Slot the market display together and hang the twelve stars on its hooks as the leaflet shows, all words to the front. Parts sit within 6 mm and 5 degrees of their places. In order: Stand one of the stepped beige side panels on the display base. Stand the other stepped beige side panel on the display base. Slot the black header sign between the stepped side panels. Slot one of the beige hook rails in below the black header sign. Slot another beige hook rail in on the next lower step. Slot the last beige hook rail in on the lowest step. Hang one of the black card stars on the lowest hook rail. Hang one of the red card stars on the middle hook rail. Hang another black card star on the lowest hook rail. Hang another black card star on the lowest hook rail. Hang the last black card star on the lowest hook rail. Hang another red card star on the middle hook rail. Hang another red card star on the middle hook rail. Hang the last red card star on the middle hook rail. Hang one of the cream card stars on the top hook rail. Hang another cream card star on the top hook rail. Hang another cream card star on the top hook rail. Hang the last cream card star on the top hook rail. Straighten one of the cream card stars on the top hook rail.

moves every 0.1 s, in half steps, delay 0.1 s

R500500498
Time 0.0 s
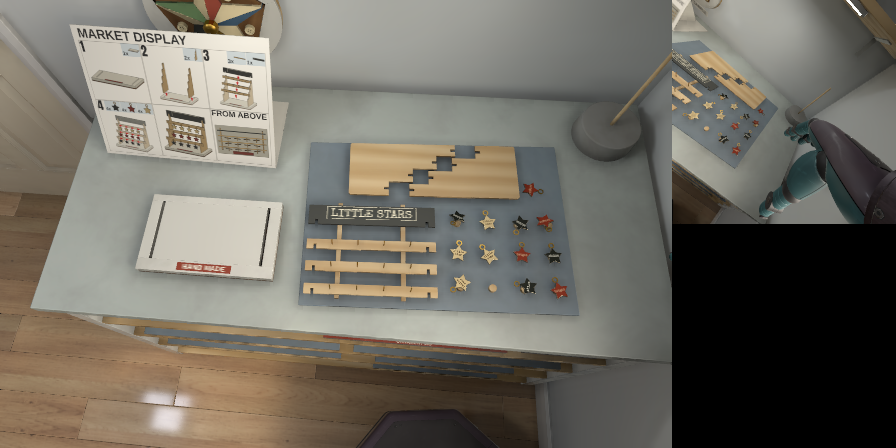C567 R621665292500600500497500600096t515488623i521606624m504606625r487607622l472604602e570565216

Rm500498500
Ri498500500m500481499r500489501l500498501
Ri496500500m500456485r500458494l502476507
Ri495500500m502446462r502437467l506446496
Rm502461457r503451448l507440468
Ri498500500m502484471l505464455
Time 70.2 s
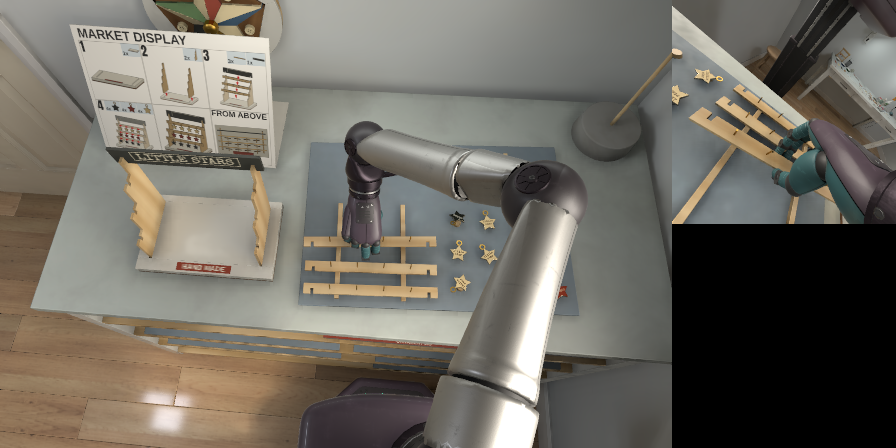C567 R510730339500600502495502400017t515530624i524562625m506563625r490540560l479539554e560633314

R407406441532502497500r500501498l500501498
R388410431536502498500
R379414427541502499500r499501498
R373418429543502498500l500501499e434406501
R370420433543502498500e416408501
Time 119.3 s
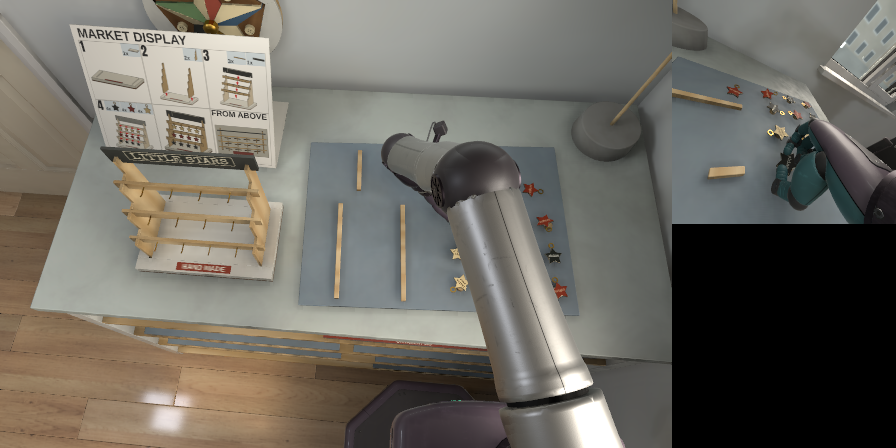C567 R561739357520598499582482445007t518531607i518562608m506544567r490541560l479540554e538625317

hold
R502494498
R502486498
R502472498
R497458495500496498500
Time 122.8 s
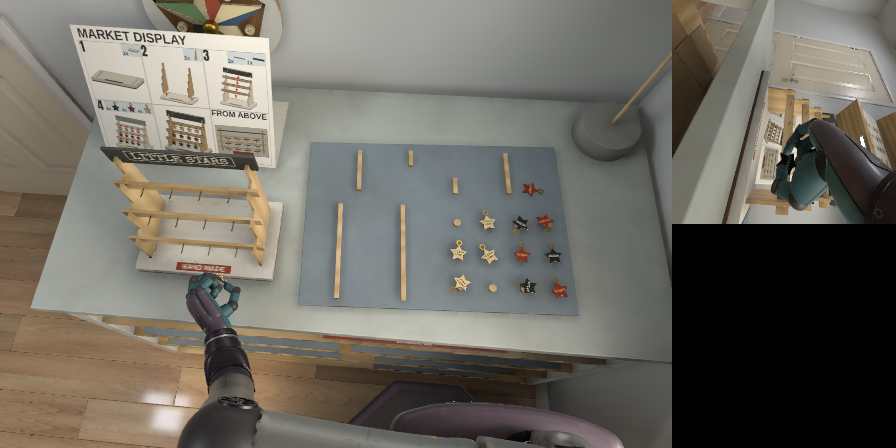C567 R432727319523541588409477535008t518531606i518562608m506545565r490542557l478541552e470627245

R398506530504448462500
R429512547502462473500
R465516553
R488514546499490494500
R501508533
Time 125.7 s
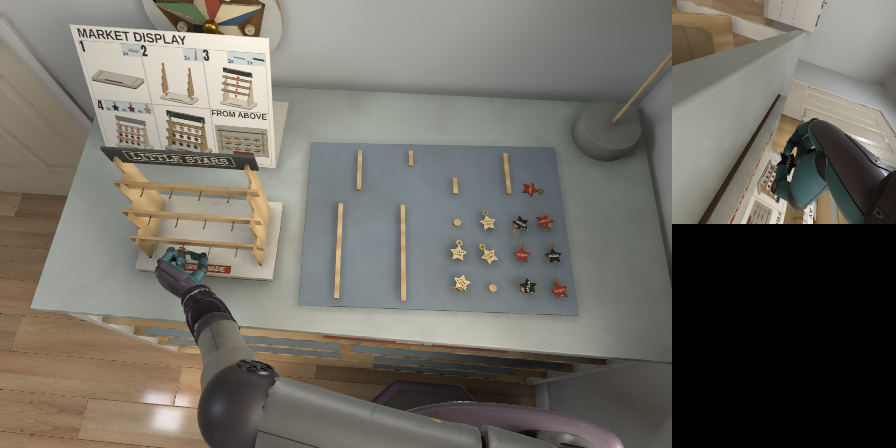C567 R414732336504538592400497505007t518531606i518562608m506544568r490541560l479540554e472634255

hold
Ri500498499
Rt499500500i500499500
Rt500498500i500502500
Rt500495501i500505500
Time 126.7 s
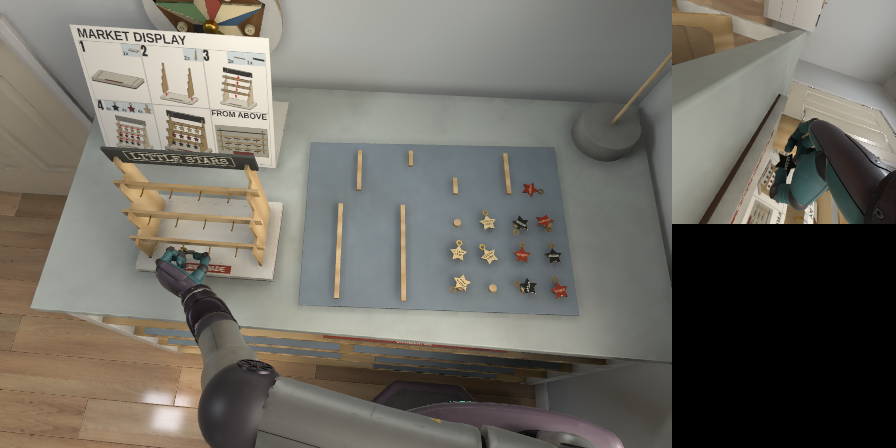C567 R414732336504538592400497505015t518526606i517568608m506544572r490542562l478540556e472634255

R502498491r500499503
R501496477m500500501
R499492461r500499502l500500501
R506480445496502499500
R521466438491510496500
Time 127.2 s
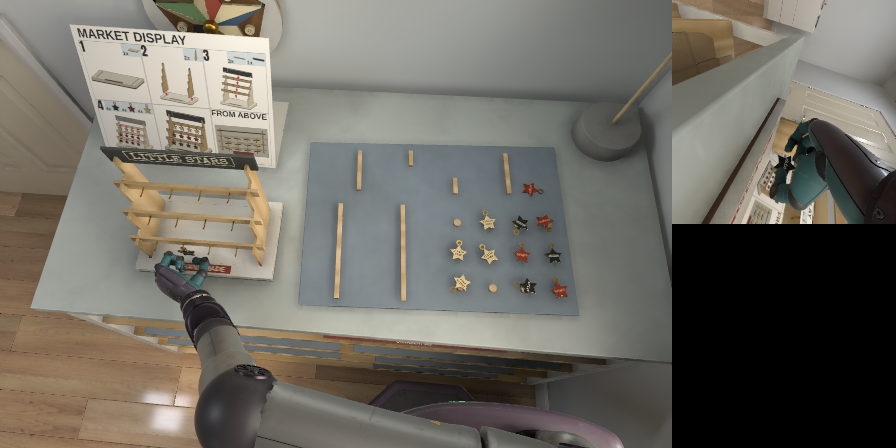C567 R414731332504539592400497505015t518526606i517568608m506544574r490541565l478540558e472633253

R548452448480522492500l501500501
R581442467468536487500
R604438487459548481500l501499501
R619436499452554478500
R622436503450556479500
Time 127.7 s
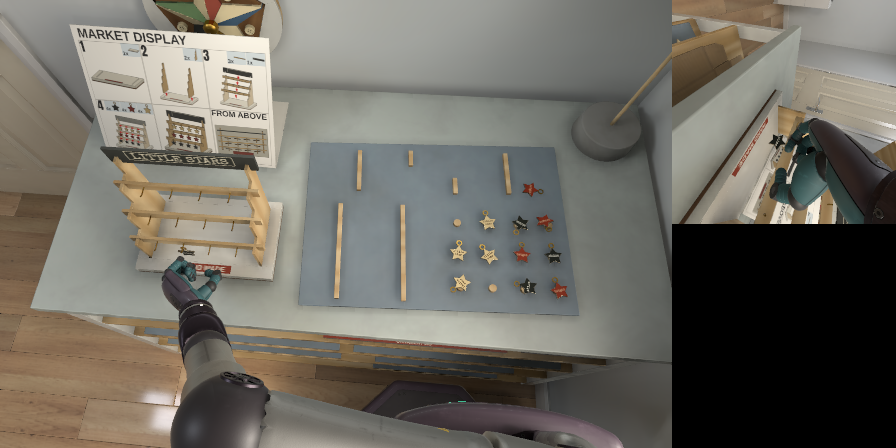C567 R427722324525553581403508525015t518526606i517568608m506544574r490540566l479539559e473614250

R624438504450556479500
R624438504450556479500
R625440506448556477500
R627440508448556479500
R632442511448558479500
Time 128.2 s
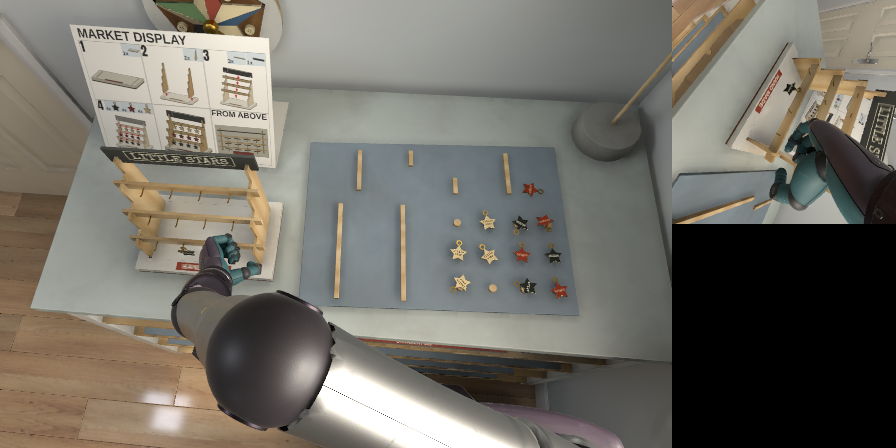C567 R453711324559568543422535552015t517526606i517568608m506544574r490540566l479539560e486591263

R643446514449560485500
R661452523453564490500
R682462534459566499500
R702476548467570510500e637462579
R715492560480570521500e647464569
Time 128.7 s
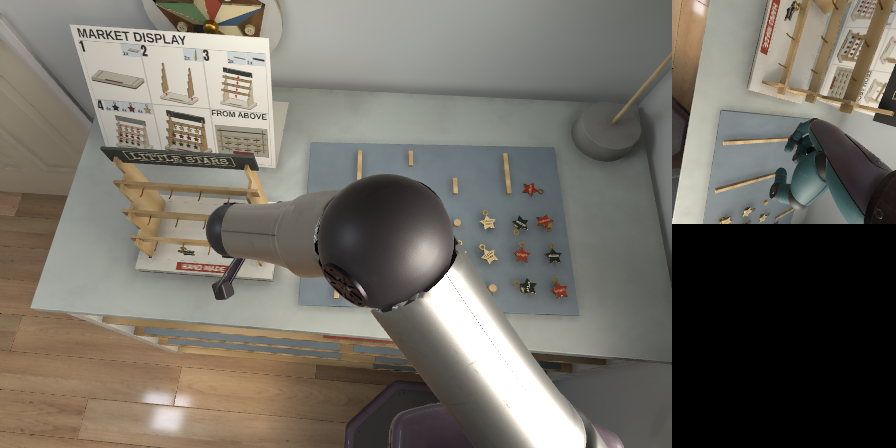C567 R485701327572569492451559564015t517526606i517568608m506544574r490540566l479539560e508580282

R720506566493568530500
R719520571507564537500
R716530574518562541500
R712540576527558545500
R709548579534556548500
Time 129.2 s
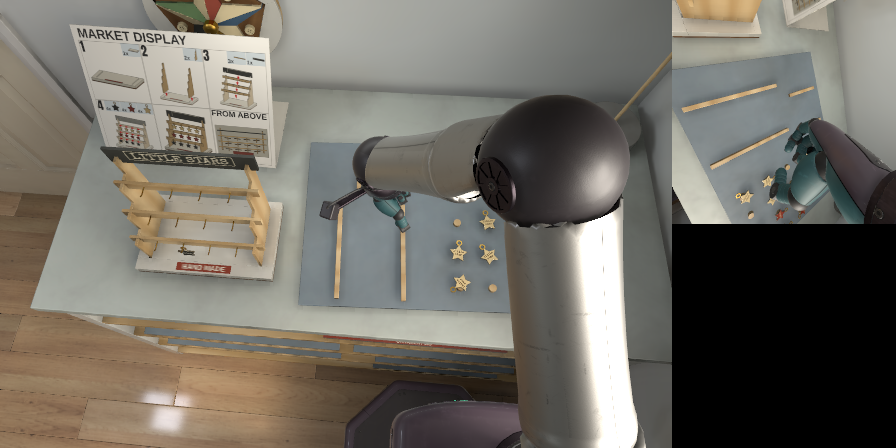C567 R527705341542583464471550582015t517526606i517568608m506544574r490540566l479539560e537574294

R707554580540554548500
R707556580542554550500
R705558578544554549500
R705560578544554549500
R700566577544554549500
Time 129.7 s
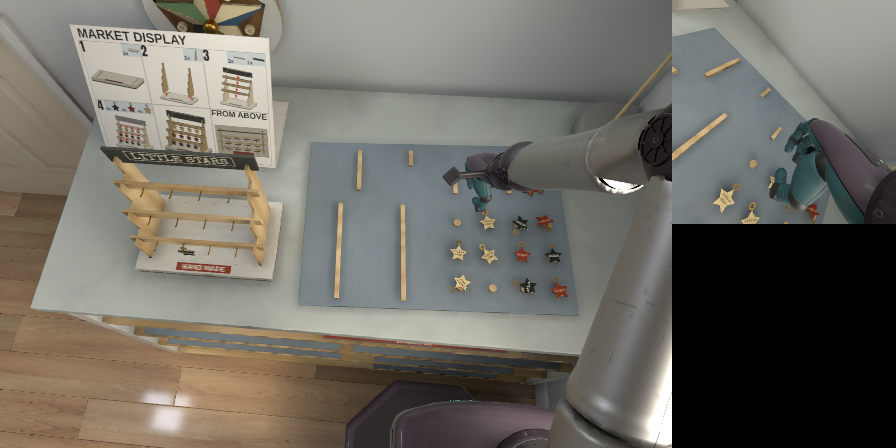C567 R567717359499598480494520598015t517526606i517568608m506544574r490540566l479539560e573581300

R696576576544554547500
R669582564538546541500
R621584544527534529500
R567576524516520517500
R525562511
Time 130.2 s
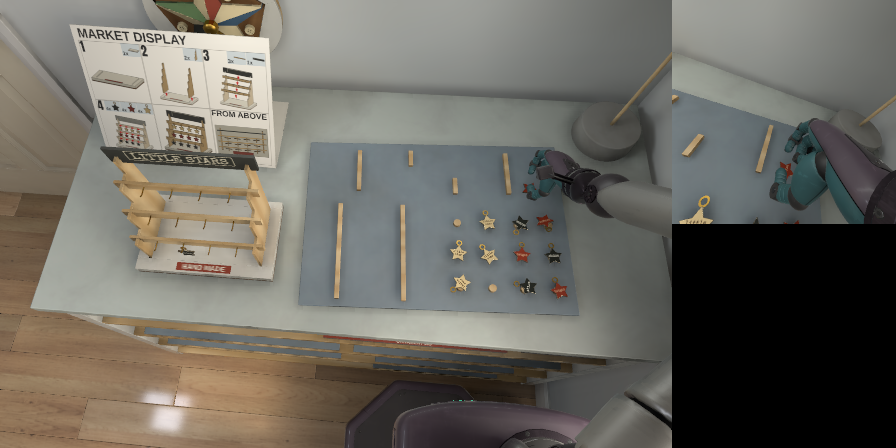C567 R600733373469595509523499597015t517526606i517568608m506544574r490540566l479539560e621613287

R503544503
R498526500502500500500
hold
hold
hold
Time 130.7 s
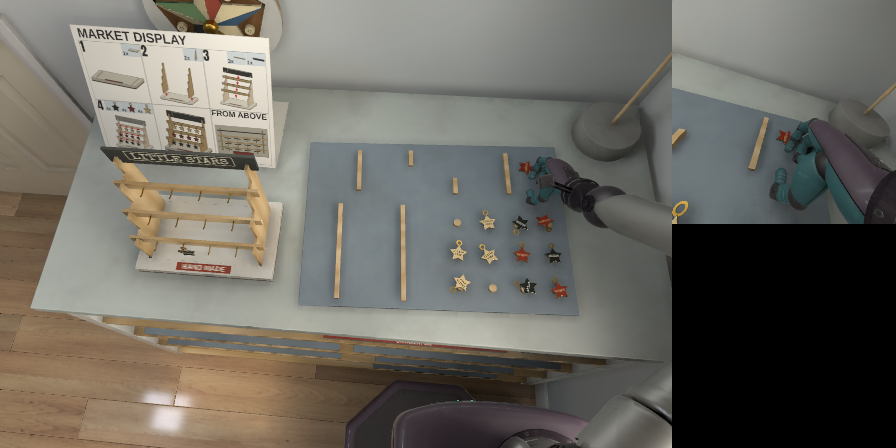C567 R602740374467594512525497597015t517526606i517568608m506544574r490540566l479539560e625626285

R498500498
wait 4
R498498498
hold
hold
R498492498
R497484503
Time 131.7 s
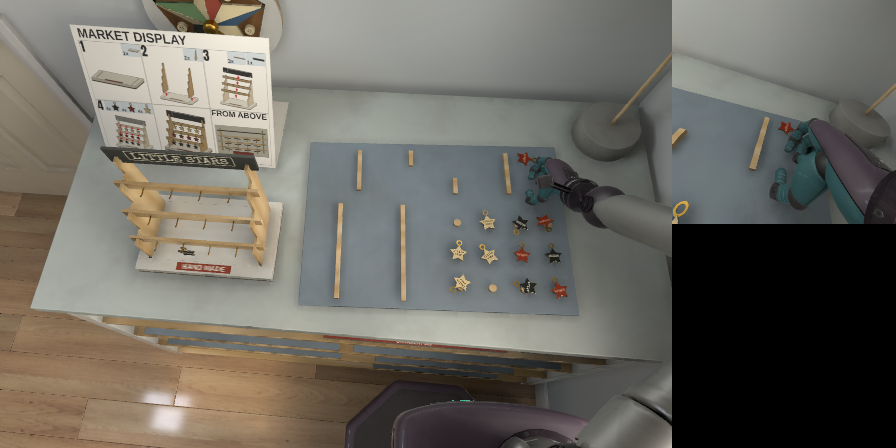C567 R601740374467594512525497597015t517526606i517568608m506544574r490540566l479539560e625626285

R498478517500498500500
R498476537500496500500
R498482564500494500500
R498490582500494500500
R498498589500494500500
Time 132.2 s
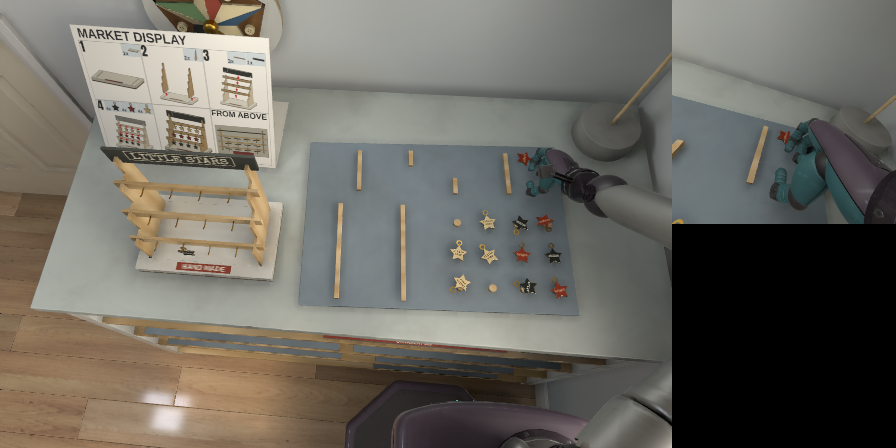C567 R601737379467594511524497597015t517526606i517568608m506544574r490540566l479539560e625627286

R500506580500494500500e483590516
R500514555e484576512
R500520529e489558505
R500516510
R498510502502500498500
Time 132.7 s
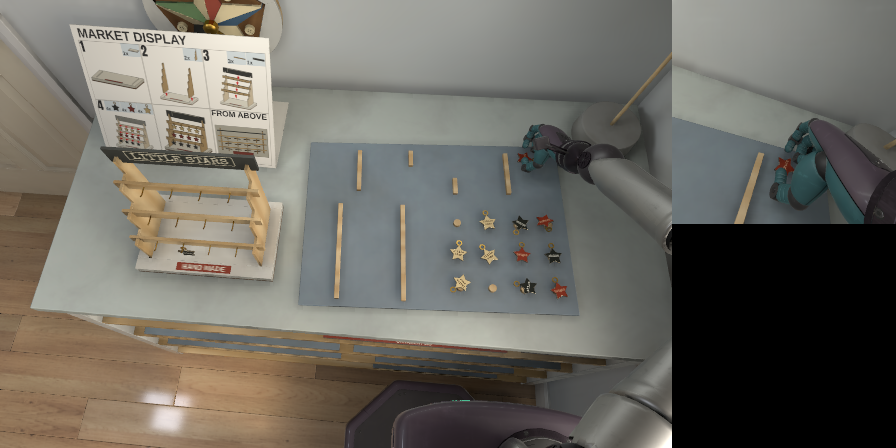C567 R601739394467594509520498598015t517526606i517568608m506544574r490540566l479539560e622642288

R500504500
hold
hold
hold
R499508496500500502500
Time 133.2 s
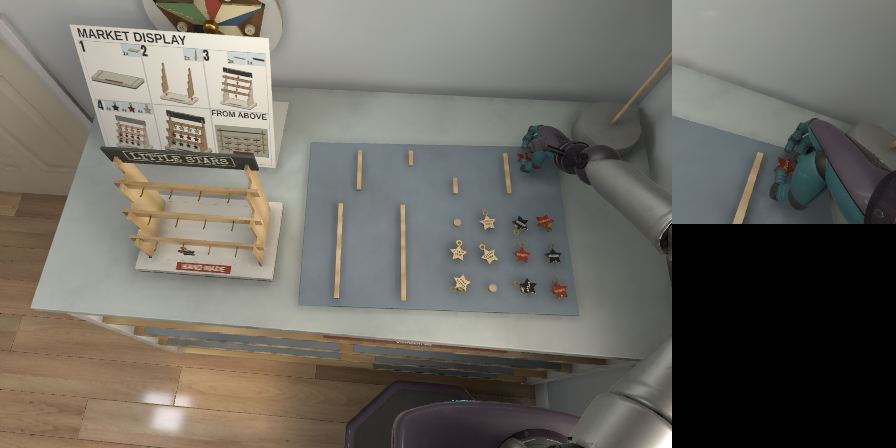C567 R601740394467594510520497598015t517526606i517568608m506544574r490540566l479539560e622644289

R501518496
R501522496
R499518496
R500510498
hold
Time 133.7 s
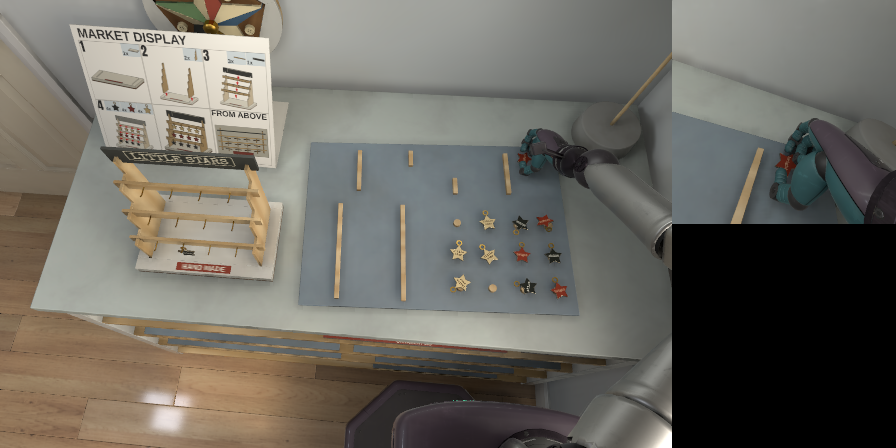C567 R601744394467594510520497598015t517526606i517568608m506544574r490540566l479539560e621647288

hold
hold
R498502498502498500500t500505500i501494499
hold
Ri501495500
R500500498500500500500i500495500
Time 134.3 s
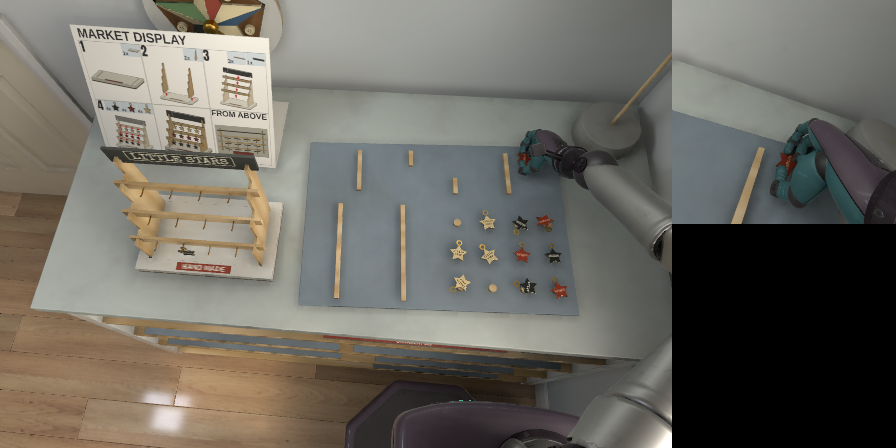C567 R601744394466594510519496598008t518530606i518563608m506544574r490540566l479539560e621649288

Rt499498500i500499499
Rt499500499i500497498m500500499r500500498l500500498
Rt500502499m500500497r500500497
Rt500503499i501497499r500500497l501500497
Ri501496499m500500497r500500497
Rm500500497r500500497l501500498
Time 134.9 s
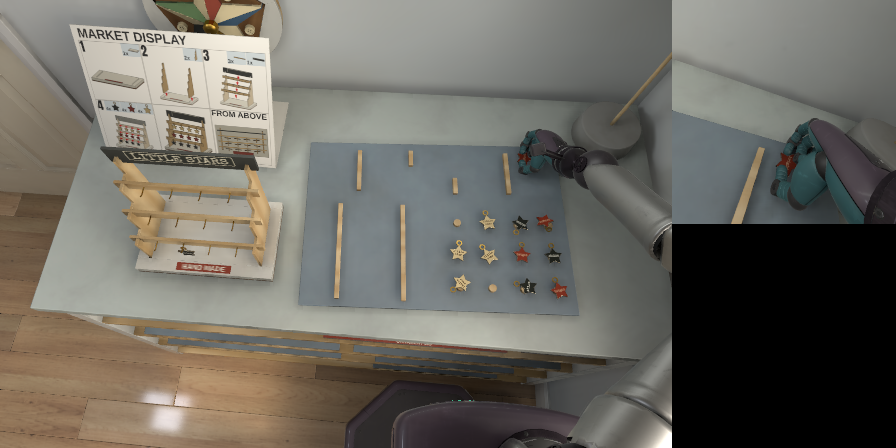C567 R601744394466594510519497598008t518530606i518562607m506544571r490540563l479539557e621649288

Rm500500497r500500497l500500498
Rm500500497r500500497l500500498
hold
R500496498m500500497r500501498l500501498
R500488498
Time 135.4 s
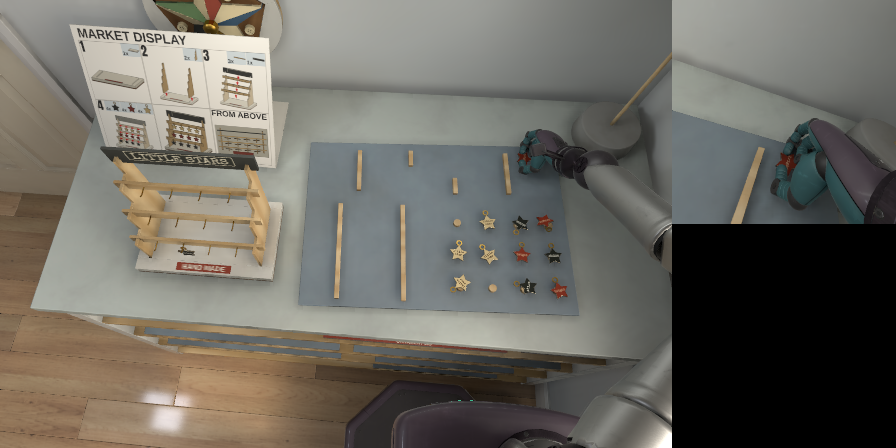C567 R601744394466594510519497598008t518530606i518562608m506544567r490540559l479539554e621649287

R497474497
R493458495502498500500t499501499i500497498r499502500l500501500
R472442484505494497500t499500500i500497499m500500502r499501501l500501501
R448434471510488491500
R410440449515478486500m500500502r500500502l500500501
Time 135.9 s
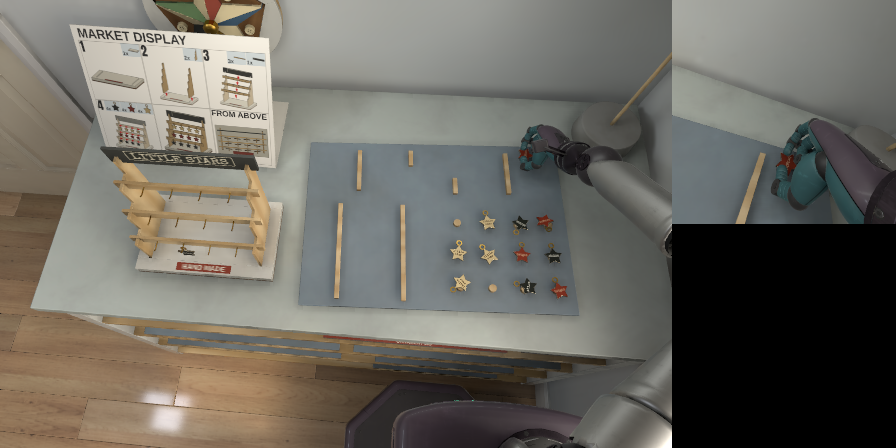C567 R599737393467594511518495598008t518530606i518562608m506544566r490542559l478541553e623643287

R379454429521472483500t500502499i500497499l501499501
R360466417525466482500
R357474412527466482500
R359476411529466481500
R359476411528466479500t501502498i501496498
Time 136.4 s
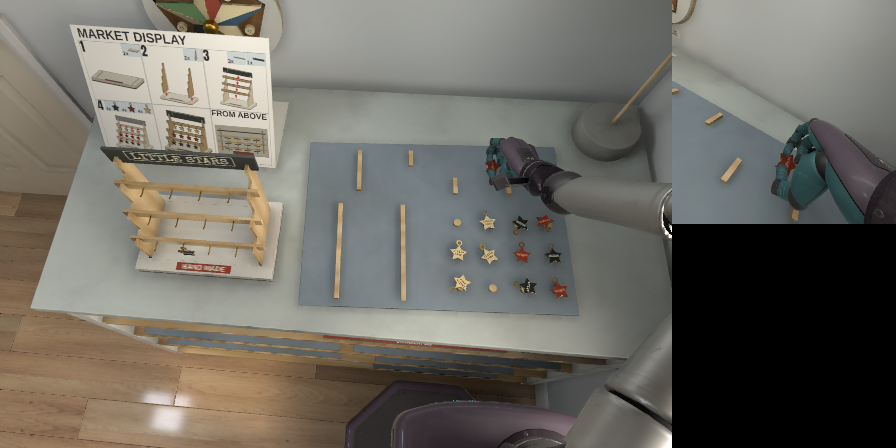C567 R575729379475595520496478597007t518530607i518562608m506544567r490542560l479540554e612615296

R357476414528464479500t501503498i501495498r500500499e419458541
R355478414528464479500m500500499l500501499e425472538
R356478416528464479500t500503498r500500498e423486538
R354480419528466477500m500501498r500501498l500501498e413492541
R353480421527466475500i501494497
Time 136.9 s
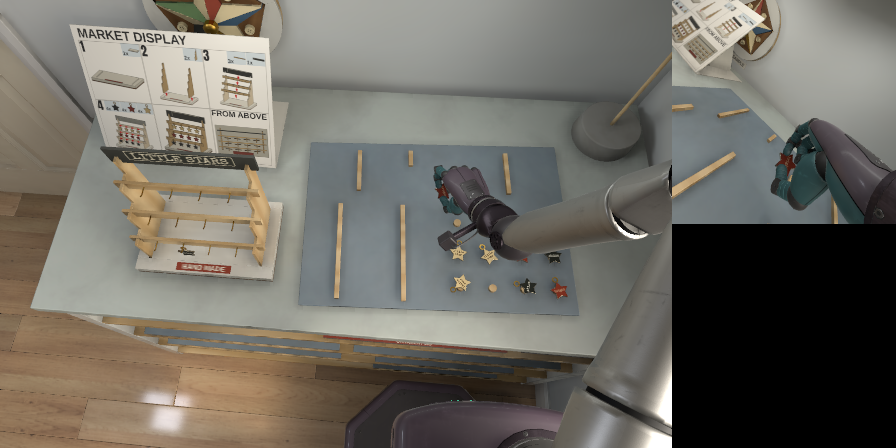C567 R546724362482592534468462587007t518531606i518562609m506544566r490542559l478541553e595605305

R349480424529466475500
R348480428529468475500i501495498
R347482431529468473500t500501499i501496498m500499501r500500501l501499501
R346484435528470471500m500499502r500499501
R344484437530470471500r500499502l500499502e357516519
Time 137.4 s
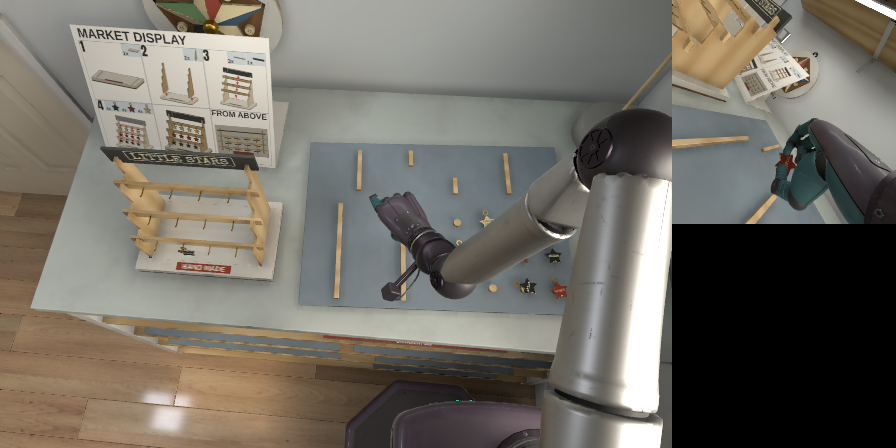C567 R515720348489587549442455568007t518531606i518562609m506544565r490542558l479541553e573605313

R343486442530472469500m500500502e354518509
R342486446532472468500
R339488453531474466500
R338488457531476466500
R336490464533478464500
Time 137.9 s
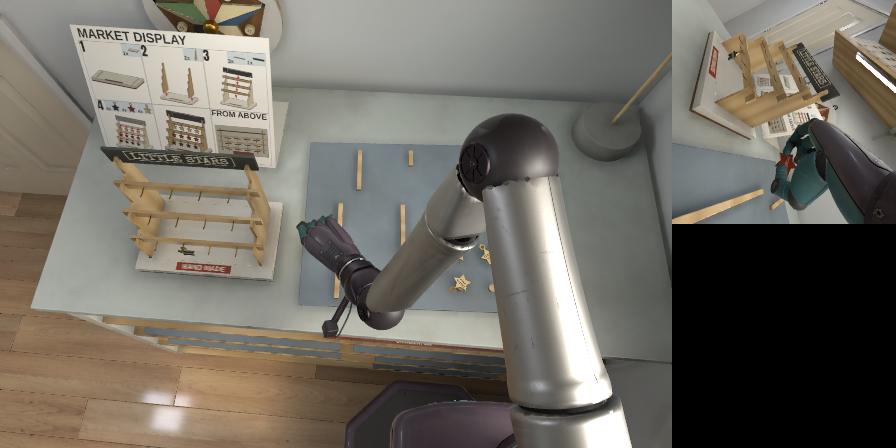C567 R483717338497576565421458544007t518531606i518562609m506544568r490541560l478540554e542608314

R336492466532478462500e355514451
R335492470534480461500e364516443
R336492472532480462500e373520437
R336492476534480461500e377522428
R337492478534480461500t500502499i501495498e384526422
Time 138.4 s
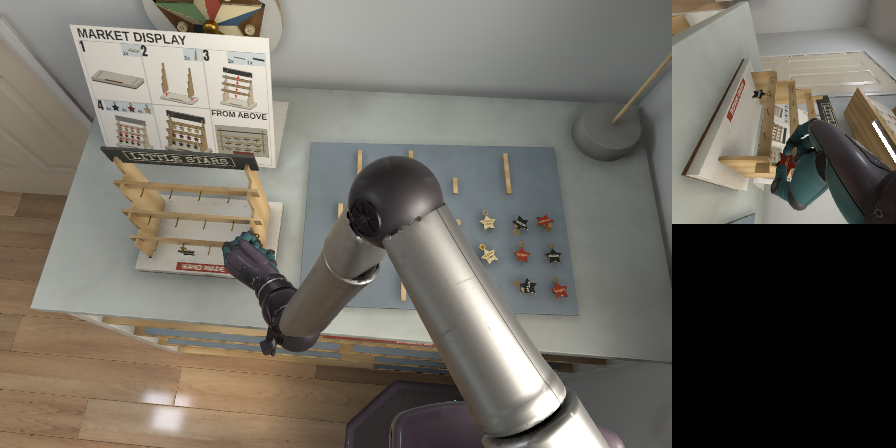C567 R449716333504558581406474524007t518531606i518562609m506544568r490541560l478540554e513611304

R336496482534480461500m500500499e394538422
R342498489533482464500t500503498m500500498r500500499l501501499e407548425
R373504511526484469500i501494497r500501498
R411510533520488479500m500500498l500501498
R455512543511492487500
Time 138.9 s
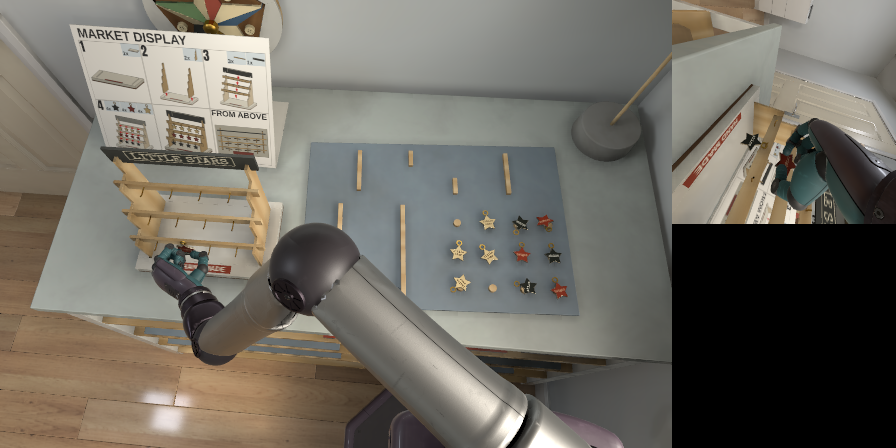C567 R418715332506537593400496508007t518531607i518562609m506544566r490542559l479541553e492619289

R485512540r500500499
R498508529
R504506518t499502499i500496498
Rt499501499m500500501r500500501l501499501
Rm500500502r500499502l501499502
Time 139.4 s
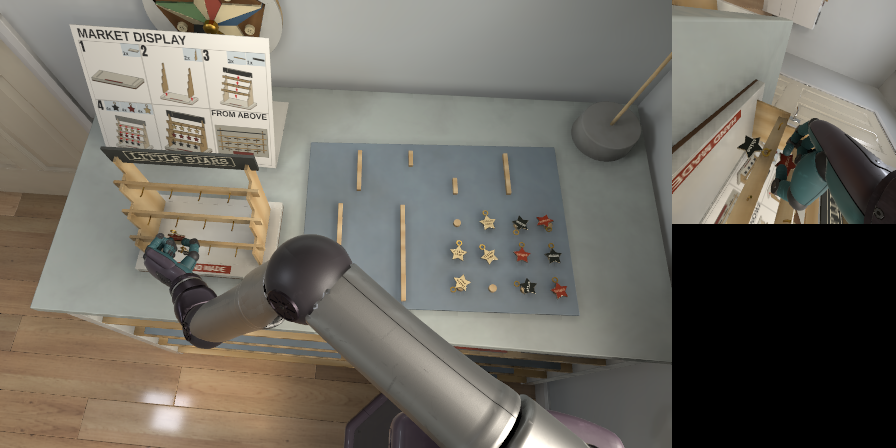C567 R414717338505534594400499506007t518531607i518562609m506544565r490542558l478541552e490624288

Ri501496498
Rm500500502
hold
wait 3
R505496497
hold
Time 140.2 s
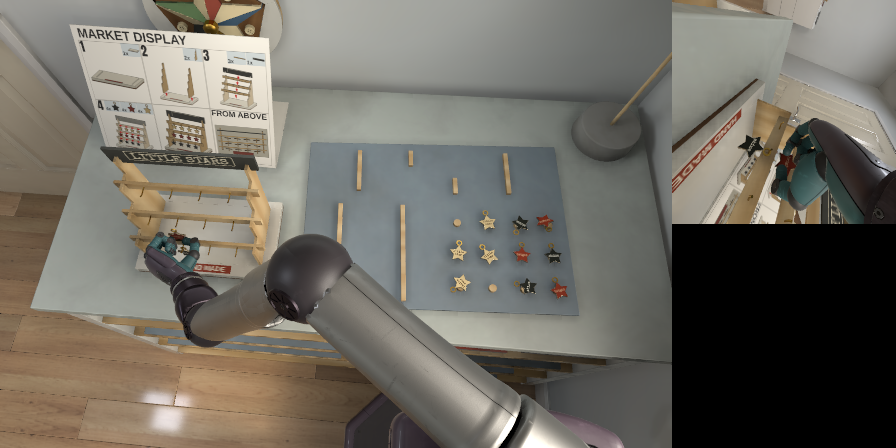C567 R414717339505534594400499506007t518530607i518562609m506544568r490541560l479540554e490624288

hold
R504498499
hold
hold
R505496505513496501500
R507496513523492501500
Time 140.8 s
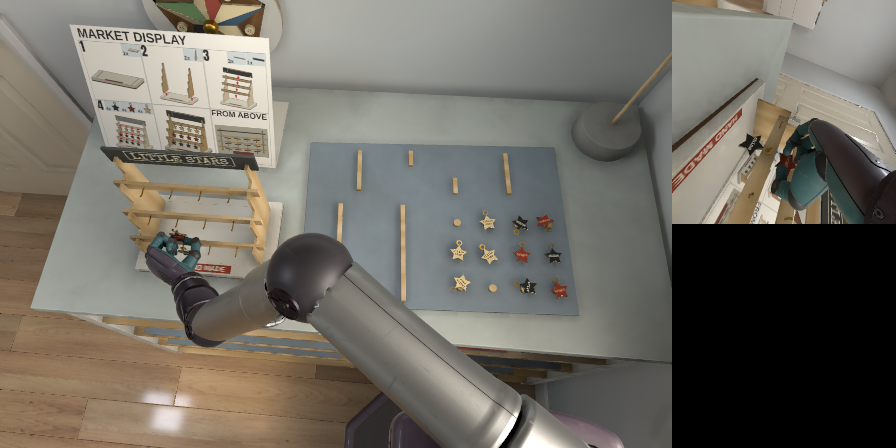C567 R414717339505534594400499505007t518530607i518562609m506544568r490541560l479540554e490624288

R506500517523492501500
R506502519
R504504518
R504502518
R503504514
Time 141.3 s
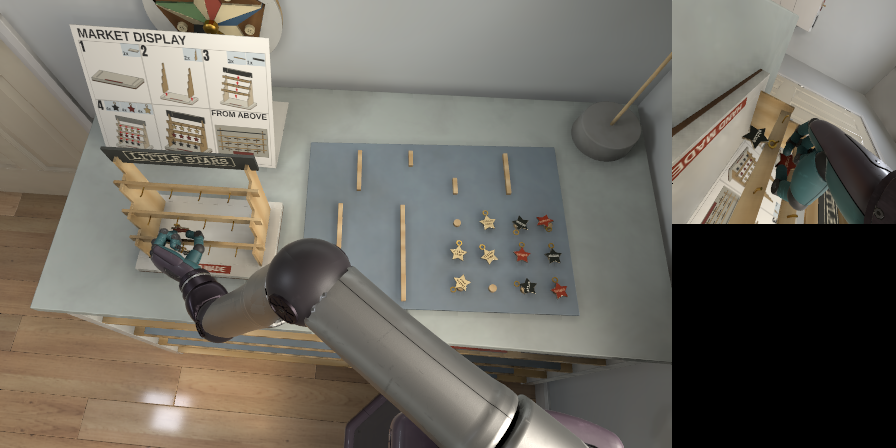C567 R415717343501524597400498502007t518530607i518562609m506544568r490541560l479540554e490627288

hold
hold
hold
R502498500
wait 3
Rt500501499i500498499
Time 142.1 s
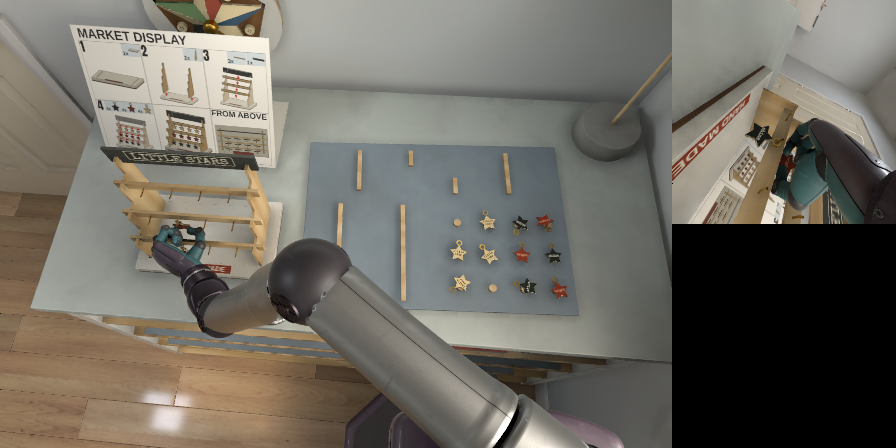C567 R415718345501524597400498502007t518530607i518562609m506544568r490541560l479540554e490628288

Rt500499500i500499500
Rt500498500i500502500
Rt500495502i500505500
Rt499496500i499507500m500500502r500500502l500500501
Ri499504499m500500504r500499503l500499502
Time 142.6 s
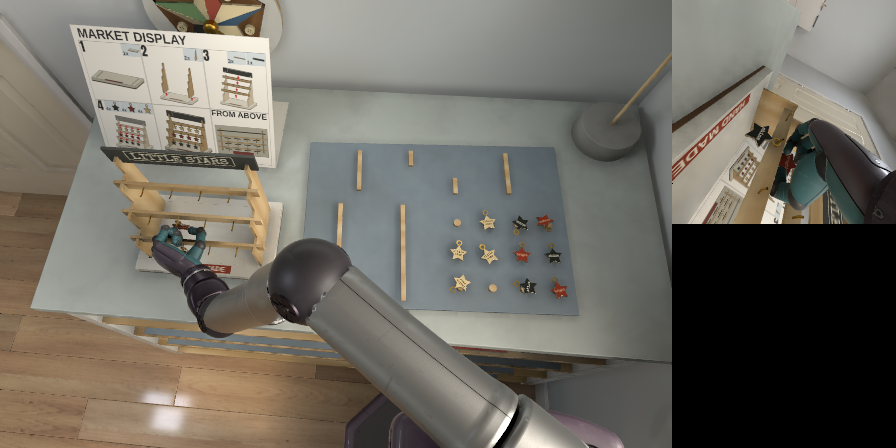C567 R415718345501524597400498502013t518527608i518565609m506544568r490541560l479540554e490628288

Rt500500499m500500505r500499504l500498503
Rr500499503
R503498495m500500502l500500502
R502498489m500500501r500500502
R501496477l501500502
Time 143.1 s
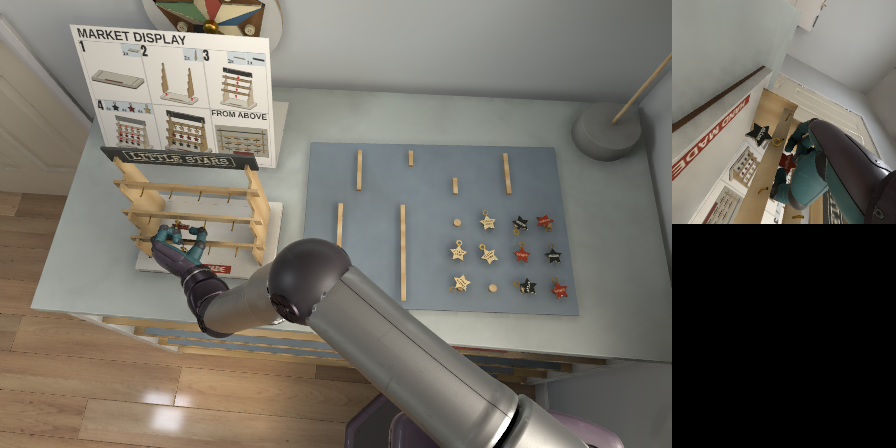C567 R415718344501524597400498502015t518526607i517568608m506544573r490540564l478539558e490628288

R499494459m500500501l501500502
R511490442498504502500
R533486431495510505500
R569484433490522510500e507468505
R607486447483534514500e523464521
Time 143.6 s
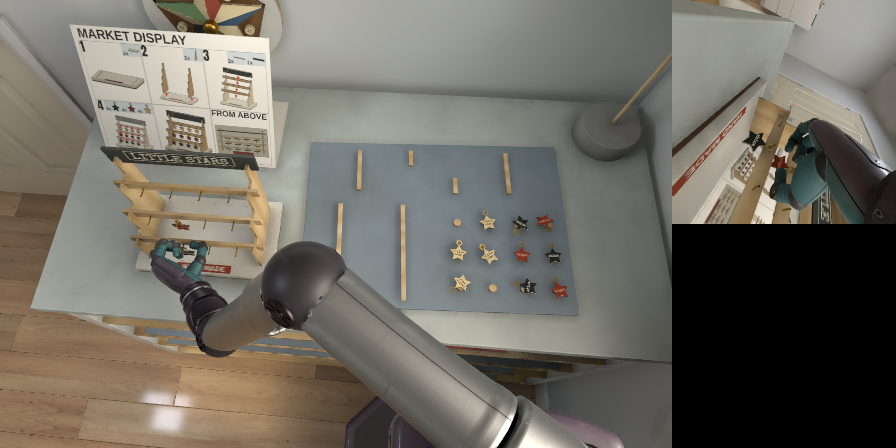C567 R418717335503525597400497504015t518526607i517568608m506544574r490540566l479539560e489626286

R639490462480544519500e537466535
R655492471478548521500
R661494475478550521500
R663494477476550522500
R662494481476552522500e565476551
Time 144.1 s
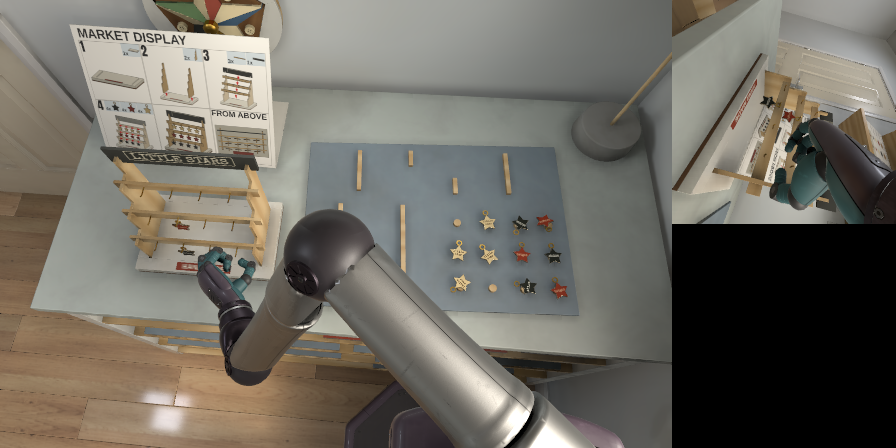C567 R446716328526541587407486534015t518526607i517568608m506544574r490540566l479539560e495618293

R664494483477552524500e574482555
R665496487479552523500
R666498491479552523500
R667498495481552525500
R666500501483552524500e606484552
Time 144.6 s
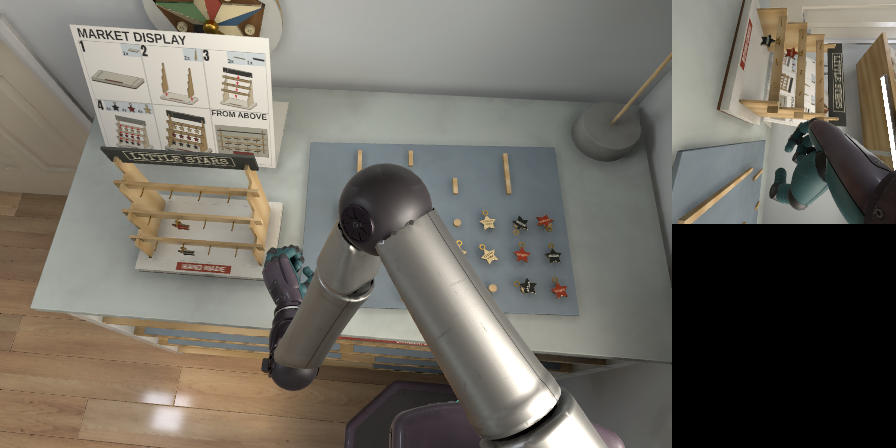C567 R480716324545560566428481566015t518526607i517568608m506544574r490540566l479539560e510613303

R668500507483554526500
R669502511485554526500
R668504517487554525500
R667506521489554525500e637480526
R666506526490554527500e647478515
